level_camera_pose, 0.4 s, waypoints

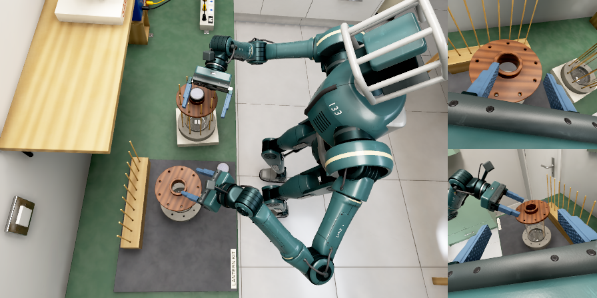R 5 766 452, -23 28 -93, -97 0 24, 110. L -20 867 250, -72 57 40, 49 1 87, 74. Base. Camera 1972, 8 92 39, 100 -9 0
R501691363477528407403500524110 L495717313428557540549501587074 B500500500

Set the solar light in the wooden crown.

L516720319441559556569501572074
